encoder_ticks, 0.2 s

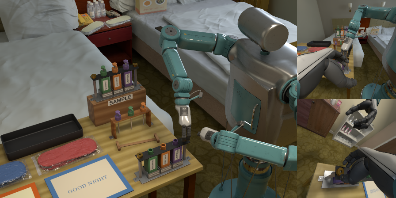R joints 111 29 -116 115 72 -33 32, 434 -11 154, 1 0 -100, 42 91 1, 29, tips 11 26 123, 24 70 125, 6 70 125. L joints 83 60 -73 104 130 -68 -11, 398 162 250, -55 -33 -77, -50 87 -1, 58, tips 15 -10 124, 24 -83 125, 7 -83 125. Torso joints 286. Base. Camera 1083 1097 1220, -33 -76 -56, -92 40 -1
3314,2377,726,3359,2862,1670,2408,29,11,26,123,24,70,125,6,70,125,2989,2736,1216,3236,3526,1271,1922,58,15,-10,124,24,-83,125,7,-83,125,286,0,0,2048

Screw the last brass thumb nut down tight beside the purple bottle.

3298,2383,720,3362,2836,1674,2415,32,14,23,124,24,71,126,6,71,126,2990,2735,1216,3237,3526,1271,1923,58,15,-10,124,24,-84,125,7,-84,126,286,0,0,2048
